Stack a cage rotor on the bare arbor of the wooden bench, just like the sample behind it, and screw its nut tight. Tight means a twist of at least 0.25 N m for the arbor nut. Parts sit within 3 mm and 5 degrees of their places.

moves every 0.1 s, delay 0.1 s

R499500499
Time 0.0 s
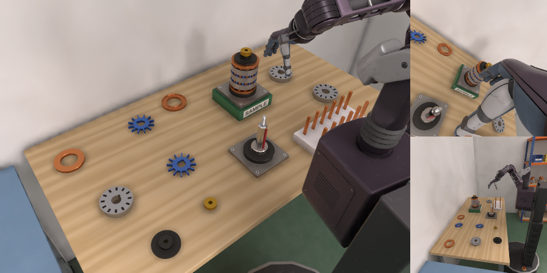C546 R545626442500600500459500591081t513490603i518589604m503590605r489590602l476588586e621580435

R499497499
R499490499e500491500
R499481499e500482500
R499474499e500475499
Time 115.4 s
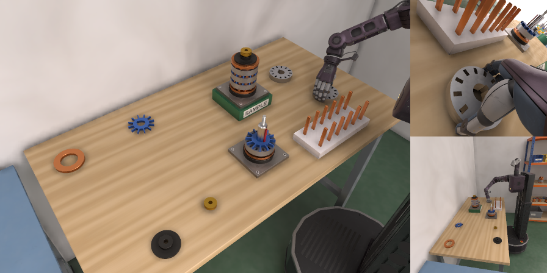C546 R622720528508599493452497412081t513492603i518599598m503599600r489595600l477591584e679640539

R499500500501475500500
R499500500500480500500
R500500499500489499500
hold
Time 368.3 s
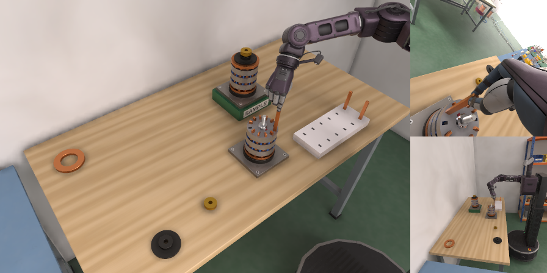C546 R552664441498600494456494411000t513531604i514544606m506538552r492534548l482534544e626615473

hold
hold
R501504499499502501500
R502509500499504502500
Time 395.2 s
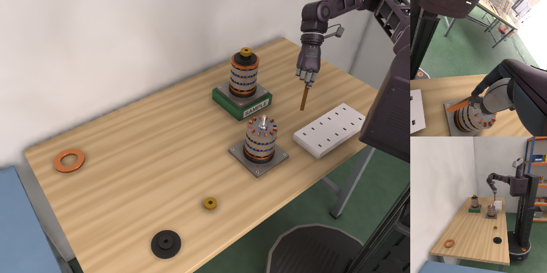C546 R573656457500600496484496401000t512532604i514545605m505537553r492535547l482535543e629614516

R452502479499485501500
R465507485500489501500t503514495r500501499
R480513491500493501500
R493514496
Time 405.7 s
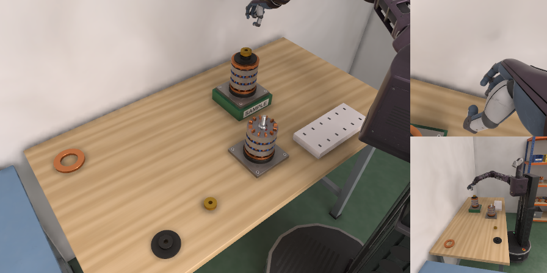C546 R539653548469595493461495592024t513514590i513564591m505536563r492534556l482533551e628605515

hold
R500498497
hold
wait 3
B503504504
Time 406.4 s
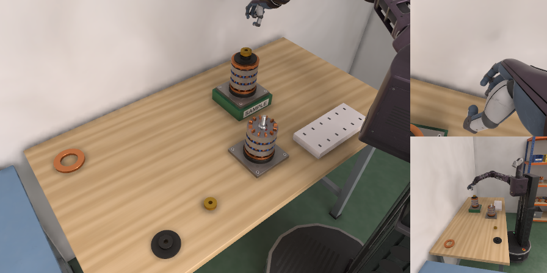C546 R539653548469595493461495592024t513514590i513564591m505536563r492534556l482533551e628605515

B508511510
B514520518
B520528526
B525535532
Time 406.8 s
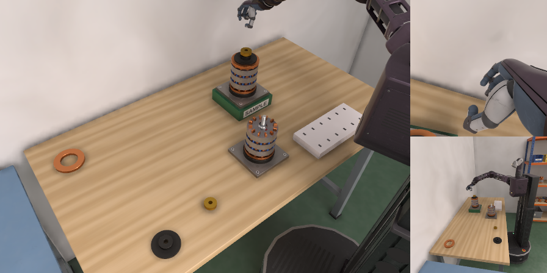C546 R528653543469595491458495591024t513514590i513564591m505536563r492534556l482533551e620605513

B529542538
B533548544
B536553548
B539558552
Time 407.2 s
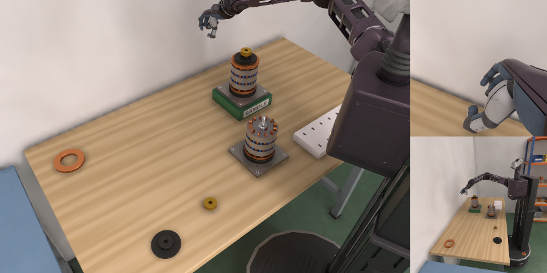C546 R492653523471595488448495585024t513514590i513564591m505536563r492534556l482533551e589605505

R499500498 B540560554
B541561555
B541561555
B540559553
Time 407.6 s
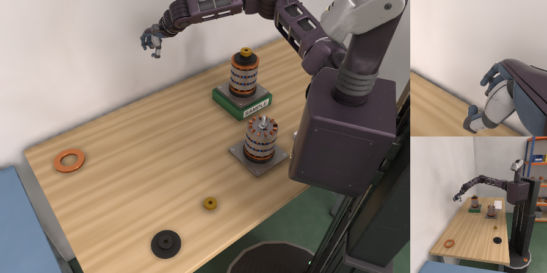C546 R446653490473595484436495576024t513514590i513564591m505536563r492534556l482533551e546605488

B538556551
B536552548
B532547543
B528541537
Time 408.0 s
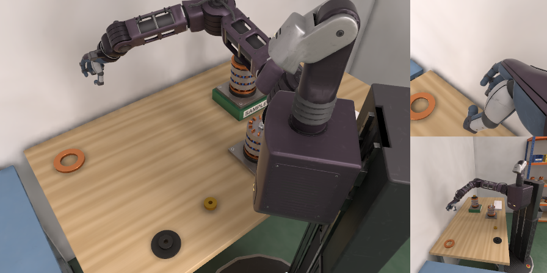C546 R409653454476595480425495566024t513514590i513564591m505536563r492534556l482533551e508605465

B523534530
B519526524
B513518517
B507509509
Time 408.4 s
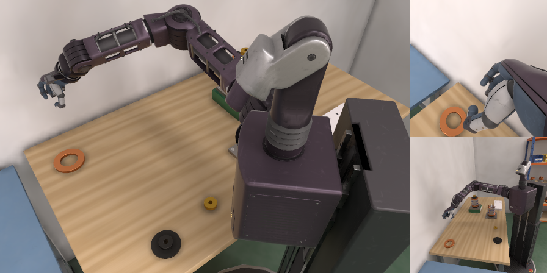C546 R390653430477595478420495560024t513514590i513564591m505536563r492534556l482533551e485605448

hold
hold
hold
hold
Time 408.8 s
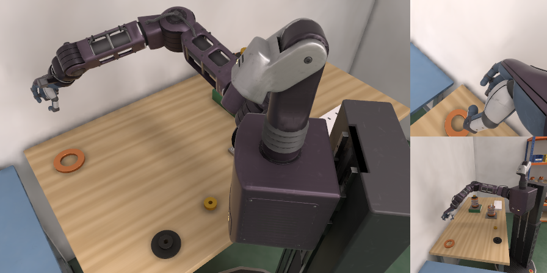C546 R388653428477595478420495559024t513514590i513564591m505536563r492534556l482533551e482605445

hold
hold
hold
R501501499
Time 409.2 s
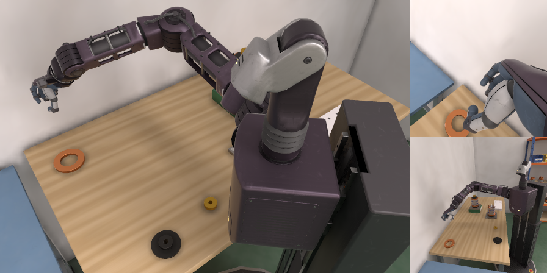C546 R388653427478595478420495559024t513514590i513564591m505536563r492534556l482533551e481605445

R501510499
R501521500
R502537502
R502548502
